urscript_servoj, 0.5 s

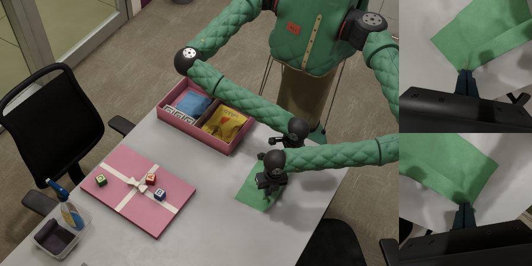R joints 88 8 -97 101 -94 83 138, 630 219 850, 0 0 -100, -70 -72 0, 2. L joints 89 45 -99 100 87 -81 -80, 804 221 850, 0 0 -100, -71 70 0, 2. Torso joints 608. Base. Camera 1670 474 2324, -51 -34 -79, -56 83 1
servoj([1.5307, 0.1378, -1.7014, 1.7591, -1.6439, 1.4435, 2.4022]) # right
rq_move(252) # right
servoj([1.5566, 0.7857, -1.7194, 1.7389, 1.5242, -1.4131, -1.3933]) # left
rq_move(251) # left
set_torso([0.608])
set_base([0.000, 0.000, 0.0000])

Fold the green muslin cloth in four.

servoj([1.5244, 0.1871, -1.7124, 1.7943, -1.6580, 1.4346, 2.3680]) # right
rq_move(255) # right
servoj([1.5417, 0.7503, -1.7147, 1.7270, 1.5115, -1.4054, -1.3402]) # left
rq_move(255) # left
set_base([0.000, 0.000, 0.0003])
